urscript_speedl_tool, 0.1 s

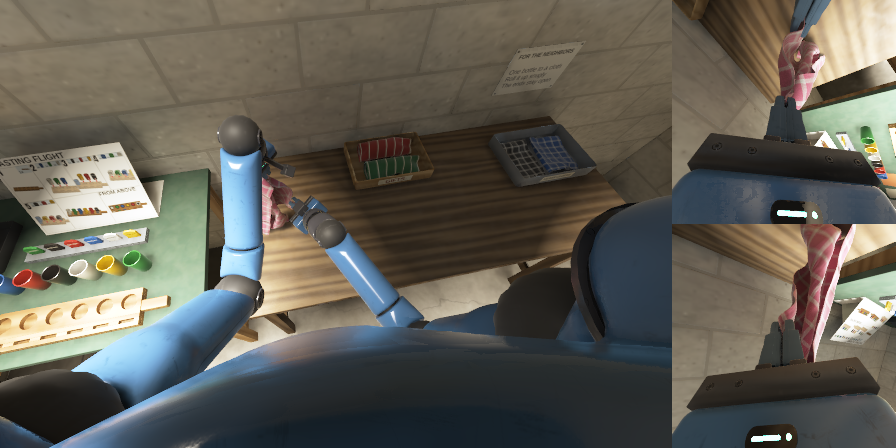R -127 690 451, -51 47 72, -64 34 -68, 6. L -196 558 465, -8 92 39, -57 28 -78, 3. Base. Camera 932, 0 88 48, 100 0 0

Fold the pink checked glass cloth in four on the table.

speedl(in_tool([-0.004, -0.087, -0.089, 0.06, 0.18, -0.52]), a=5) # right
rq_move(243) # right
speedl(in_tool([0.034, -0.007, -0.001, 0.02, -0.13, 0.36]), a=5) # left
rq_move(246) # left
set_base([0.000, 0.000, 0.00])
